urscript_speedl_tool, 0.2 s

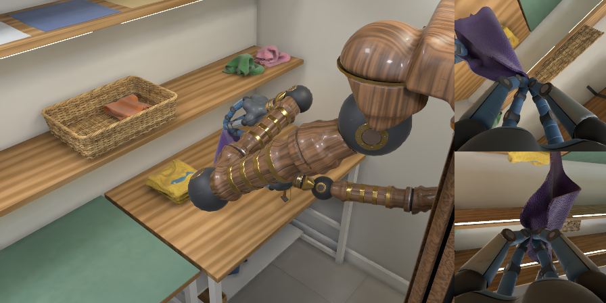R 60 929 1323, -85 -2 52, -36 -69 -62, 2, tips 0 -10 180, 11 4 179, 0 12 181, -11 -2 183. L -14 743 1284, -74 53 41, -53 -8 -85, 0, tips 0 6 181, 13 -5 179, 3 -13 184, -10 -3 181. Base. Camera 1196, -2 55 83, 100 3 0

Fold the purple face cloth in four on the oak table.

speedl(in_tool([-0.004, 0.003, -0.007, -0.14, 0.19, -0.03]), a=5) # right
rq_move(255) # right
set_thumb([0.000, 0.000, 0.000]) # right
set_index([0.000, 0.000, 0.000]) # right
set_middle([0.000, 0.000, 0.000]) # right
set_ring([0.000, 0.000, 0.000]) # right
speedl(in_tool([0.023, 0.032, 0.005, 0.06, 0.07, 0.14]), a=5) # left
rq_move(255) # left
set_thumb([0.000, 0.000, 0.000]) # left
set_index([0.000, 0.000, 0.000]) # left
set_middle([0.000, 0.000, 0.000]) # left
set_ring([0.000, 0.000, 0.000]) # left
set_base([0.000, 0.000, 0.00])
